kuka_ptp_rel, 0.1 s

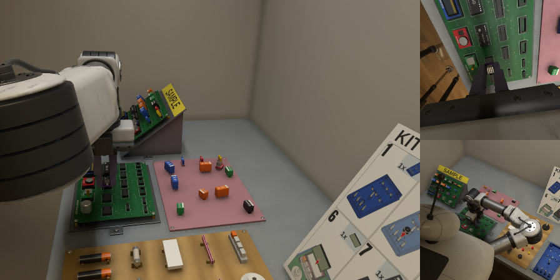R joints 53 103 -88 131 -79 83 -3, 589 83 911, 0 0 -100, 99 -17 0, 15. Torso joints 607. Camera 496 -552 1293, 41 81 -41, 91 -42 7

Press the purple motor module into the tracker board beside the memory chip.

PTP_REL {A1 0.20, A2 -0.22, A3 -0.48, A4 0.18, A5 -0.52, A6 -0.25, A7 -0.05}
GRIP(0.0)
